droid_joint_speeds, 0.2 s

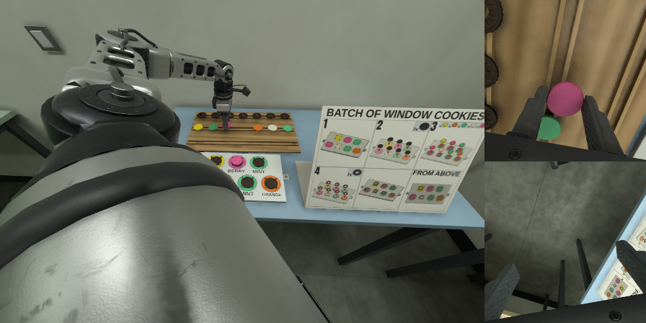R joints 111 42 -66 115 -56 115 -95, 305 -152 400, 0 0 -100, 0 100 0, 110. L joints 65 86 -88 74 -85 68 -48, 346 595 52, 0 0 -100, -58 -82 0, 39. Torso joints 481. Base. Head 57 50. Camera 82 65 499, 35 54 -77, 84 -54 0

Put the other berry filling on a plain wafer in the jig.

[0.00, 0.00, 0.00, -0.01, 0.00, 0.00, 0.00, 0.00, -0.07, 0.64, 0.01, 1.15, -0.18, -0.08, 0.56, 0.65, 0.000, 0.000, 0.000, 0.00, 0.00, 0.00]
